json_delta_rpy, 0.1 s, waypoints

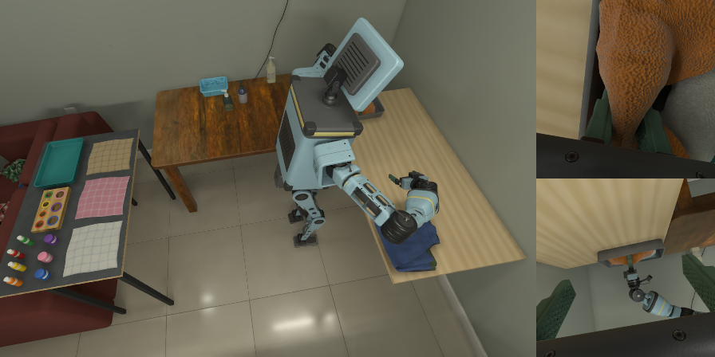R 390 -219 1030, 1 82 -57, -100 0 -2, 110. L 428 420 850, 0 -19 -98, 0 98 -19, 21. Base. Camera -341 -901 2207, 5 55 -83, 99 -15 -4

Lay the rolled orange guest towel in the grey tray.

{"right": {"position": {"x": -0.3, "y": -0.1, "z": 0.0}, "rotation": {"roll": 0.0, "pitch": 0.3, "yaw": -0.2}}, "left": {"position": {"x": -0.1, "y": -1.2, "z": -13.0}, "rotation": {"roll": -0.2, "pitch": -0.1, "yaw": 0.0}, "grip": 0.16}, "base": {"forward": -0.1, "left": 0.1, "turn_left": 0.0}}
